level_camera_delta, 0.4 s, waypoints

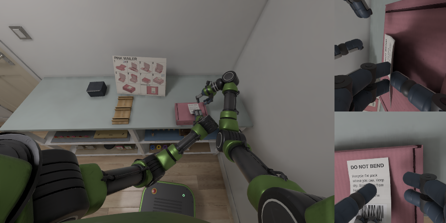R 242 658 554, -16 98 10, 99 16 5, 31, tips 0 -25 146, 12 23 147, -12 24 147. L 195 687 478, -3 40 92, 2 92 -40, 0, tips 0 7 144, 12 -6 146, -12 -5 146. Base. Head 7 54. Camera 1586, 0 81 58, 100 0 0

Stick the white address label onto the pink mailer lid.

R475495500490498533499t500500500i500500500m500500500 L500500499500500500500t500492496i500508496m500511494 B500499500 E499500
